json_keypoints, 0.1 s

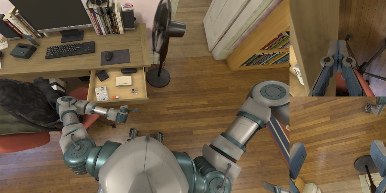R 42 -519 375, 0 0 -100, 0 100 0, 96. L 376 197 43, 55 13 -82, -80 -17 -57, 0. Base. Camera 131 7 877, 39 6 -92, 14 -99 0
{"right": {"points": [42.6, -518.7, 495.5, 42.4, -577.2, 375.7, 42.4, -461.2, 375.2]}, "left": {"points": [309.4, 181.7, 142.1, 367.9, 195.3, 37.7, 384.0, 198.8, 49.1]}, "base": [0.0, 0.0, 0.000]}

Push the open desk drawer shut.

{"right": {"points": [42.7, -518.8, 495.3, 42.4, -577.2, 375.5, 42.4, -461.2, 375.1]}, "left": {"points": [309.0, 182.4, 137.2, 368.4, 195.9, 33.3, 384.7, 199.4, 45.1]}}
